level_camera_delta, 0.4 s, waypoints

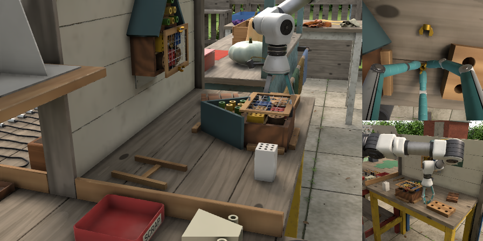R 296 449 1293, 0 100 0, 71 0 70, 12, tips 0 -11 199, 11 7 199, -11 7 199. Base. Camera 1310, -1 34 94, 100 2 0

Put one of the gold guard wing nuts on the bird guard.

R501474500500498500488t500511495i488492494m511492495 B500500500
